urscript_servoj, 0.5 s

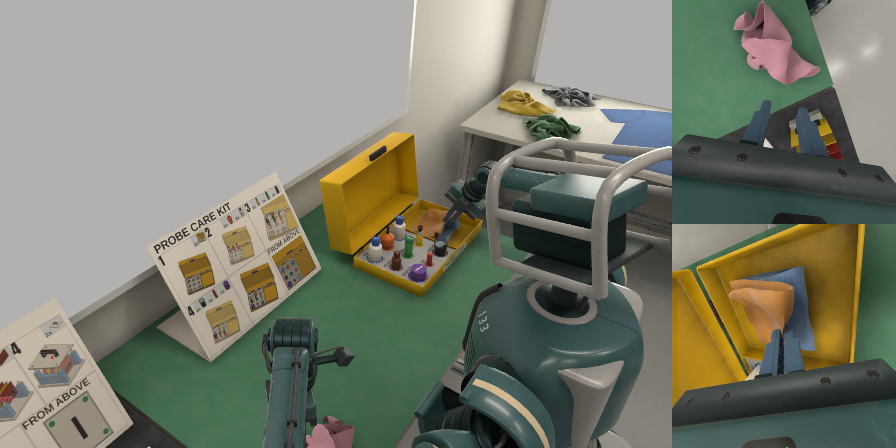R joints 90 89 -98 85 94 -54 83, 464 -581 866, 46 1 -89, -89 -2 -46, 4. L joints 127 76 -113 131 105 -94 -76, 323 293 971, 2 0 -100, -76 65 -1, 33. Torso joints 324. Base. Camera -57 705 1753, 49 -67 -56, -81 -59 0
servoj([1.5633, 1.5563, -1.7149, 1.4781, 1.6383, -0.9425, 1.4476]) # right
rq_move(246) # right
servoj([2.2226, 1.3217, -1.9647, 2.2884, 1.8334, -1.6406, -1.3341]) # left
rq_move(178) # left
set_torso([0.324])
set_base([0.000, 0.000, 0.0000])

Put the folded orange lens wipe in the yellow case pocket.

servoj([1.5323, 1.6000, -1.7331, 1.5219, 1.6421, -0.8811, 1.4325]) # right
rq_move(240) # right
